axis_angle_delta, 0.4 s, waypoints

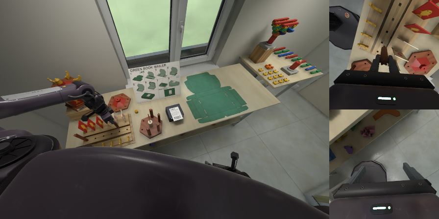R 230 -259 140, 34 0 -94, 0 -100 0, 110. L 346 418 178, -1 0 -100, 63 78 -1, 24. Base. Camera 119 17 822, 51 11 -85, 22 -98 0

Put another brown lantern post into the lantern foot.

right position: 0.0 -0.1 0.0
left position: 4.5 -6.2 0.0; rotation: 0.00 -0.01 -1.00 28.3; gripper: 0.0
base: 0.0 0.0 0.0
